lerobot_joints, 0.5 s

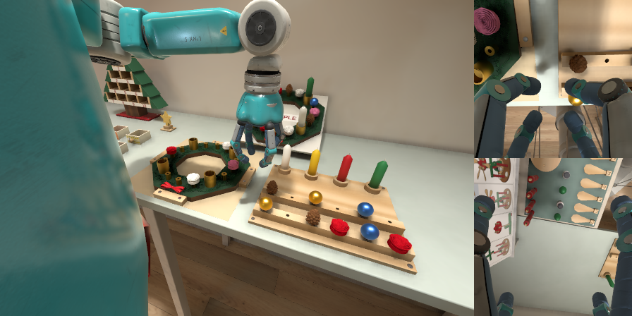R joints 101 56 -73 75 -74 104 133, 521 -255 407, 0 0 -100, 0 100 0, 126, tips 0 -73 123, 72 0 123, 0 72 123, -72 0 123. L joints 29 68 -37 123 -109 93 40, 352 345 111, -1 0 -100, 98 -20 -1, 35, tips 0 24 123, 24 0 123, 0 -25 123, -25 0 123. Torso joints 555. Base. Head 57 31. Camera 126 75 314, 47 72 -51, 83 -55 0
{"right_j1.pos": 100.8, "right_j2.pos": 55.6, "right_j3.pos": -72.5, "right_j4.pos": 74.6, "right_j5.pos": -74.1, "right_j6.pos": 104.1, "right_j7.pos": 132.7, "right_grip.pos": 100, "right_thumb_x.pos": 0.0, "right_thumb_y.pos": -72.6, "right_thumb_z.pos": 123.2, "right_index_x.pos": 72.4, "right_index_y.pos": 0.0, "right_index_z.pos": 123.3, "right_middle_x.pos": 0.0, "right_middle_y.pos": 72.4, "right_middle_z.pos": 123.3, "right_ring_x.pos": -72.4, "right_ring_y.pos": 0.0, "right_ring_z.pos": 123.3, "left_j1.pos": 29.4, "left_j2.pos": 68.4, "left_j3.pos": -37.3, "left_j4.pos": 122.5, "left_j5.pos": -108.6, "left_j6.pos": 92.9, "left_j7.pos": 40.3, "left_grip.pos": 28, "left_thumb_x.pos": 0.0, "left_thumb_y.pos": 24.0, "left_thumb_z.pos": 122.7, "left_index_x.pos": 24.4, "left_index_y.pos": 0.0, "left_index_z.pos": 123.2, "left_middle_x.pos": 0.0, "left_middle_y.pos": -24.6, "left_middle_z.pos": 123.1, "left_ring_x.pos": -24.7, "left_ring_y.pos": 0.0, "left_ring_z.pos": 122.9, "t1.pos": 554.9, "forward.pos": 0.0, "left.pos": 0.0, "turn_left.pos": 0.0, "pan.pos": 56.6, "tilt.pos": 30.9}

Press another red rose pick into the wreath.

{"right_j1.pos": 101.0, "right_j2.pos": 55.6, "right_j3.pos": -72.5, "right_j4.pos": 74.4, "right_j5.pos": -74.0, "right_j6.pos": 104.3, "right_j7.pos": 132.7, "right_grip.pos": 100, "right_thumb_x.pos": 0.0, "right_thumb_y.pos": -72.5, "right_thumb_z.pos": 123.2, "right_index_x.pos": 72.3, "right_index_y.pos": 0.0, "right_index_z.pos": 123.3, "right_middle_x.pos": 0.0, "right_middle_y.pos": 72.3, "right_middle_z.pos": 123.3, "right_ring_x.pos": -72.3, "right_ring_y.pos": 0.0, "right_ring_z.pos": 123.3, "left_j1.pos": 46.8, "left_j2.pos": 48.1, "left_j3.pos": -49.9, "left_j4.pos": 113.5, "left_j5.pos": -112.6, "left_j6.pos": 99.2, "left_j7.pos": 52.8, "left_grip.pos": 28, "left_thumb_x.pos": 0.0, "left_thumb_y.pos": 24.1, "left_thumb_z.pos": 122.7, "left_index_x.pos": 24.2, "left_index_y.pos": 0.0, "left_index_z.pos": 123.1, "left_middle_x.pos": 0.0, "left_middle_y.pos": -24.1, "left_middle_z.pos": 123.0, "left_ring_x.pos": -24.5, "left_ring_y.pos": 0.0, "left_ring_z.pos": 122.8, "t1.pos": 553.5, "forward.pos": 0.0, "left.pos": 0.0, "turn_left.pos": 0.0, "pan.pos": 56.6, "tilt.pos": 30.9}
